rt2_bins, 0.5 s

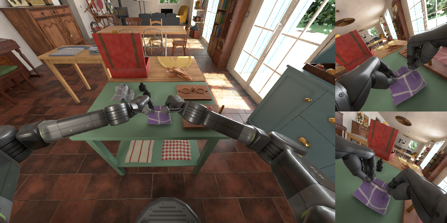R 552 3 110, 31 36 -88, 91 14 38, 0, tips 14 44 124, 22 50 125, 3 48 125, -13 47 122, -27 49 110. L 551 83 109, 31 -35 -88, -92 12 -37, 0, tips 15 -41 125, 22 -53 126, 4 -49 127, -13 -47 122, -28 -49 109. Base. Head 0 40. Camera 124 1 527, 70 0 -71, 0 -100 0

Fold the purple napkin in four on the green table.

0 181 129 108 128 196 130 255 128 128 128 128 128 128 128 128 128 128 128 128 128 128 128 180 129 109 127 195 129 255 128 128 128 128 128 128 128 128 128 128 128 128 128 128 128 128 128 128 128 128
